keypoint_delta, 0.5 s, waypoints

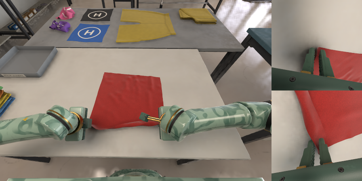R 109 493 184, -1 94 35, -1 -35 94, 12. L -208 493 181, -2 94 33, -1 -33 94, 12. Base. Head 0 54. Camera 516, 0 81 59, 100 0 0

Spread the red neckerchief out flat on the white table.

R499497497501503495501499506 L499498499502500502502503494 B500500500
